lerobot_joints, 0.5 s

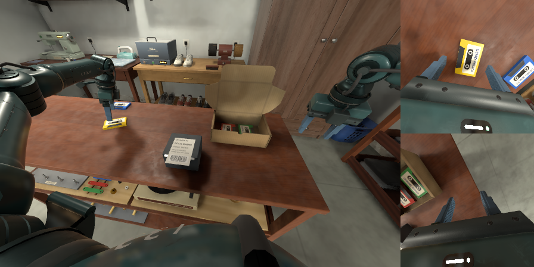R joints 119 42 -115 92 -77 78 -126, 530 -230 136, 17 -3 -98, -14 -99 0, 60. L joints 105 54 -118 46 -86 91 -63, 501 587 73, -14 20 -97, 80 60 1, 92. Torso joints 259. Base. Head 17 41. Camera 110 25 415, 72 22 -66, 29 -96 0
{"right_j1.pos": 118.6, "right_j2.pos": 41.7, "right_j3.pos": -115.2, "right_j4.pos": 92.2, "right_j5.pos": -77.5, "right_j6.pos": 78.3, "right_j7.pos": -126.1, "right_grip.pos": 54, "left_j1.pos": 105.0, "left_j2.pos": 54.3, "left_j3.pos": -118.0, "left_j4.pos": 46.4, "left_j5.pos": -85.7, "left_j6.pos": 91.0, "left_j7.pos": -63.2, "left_grip.pos": 84, "t1.pos": 259.0, "forward.pos": 0.0, "left.pos": 0.0, "turn_left.pos": 0.0, "pan.pos": 17.1, "tilt.pos": 41.3}

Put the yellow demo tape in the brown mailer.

{"right_j1.pos": 118.6, "right_j2.pos": 41.7, "right_j3.pos": -115.2, "right_j4.pos": 92.2, "right_j5.pos": -77.5, "right_j6.pos": 78.3, "right_j7.pos": -126.1, "right_grip.pos": 54, "left_j1.pos": 97.2, "left_j2.pos": 53.1, "left_j3.pos": -117.1, "left_j4.pos": 42.8, "left_j5.pos": -84.4, "left_j6.pos": 84.3, "left_j7.pos": -64.0, "left_grip.pos": 50, "t1.pos": 259.1, "forward.pos": 0.0, "left.pos": 0.2, "turn_left.pos": 0.0, "pan.pos": 17.1, "tilt.pos": 41.2}
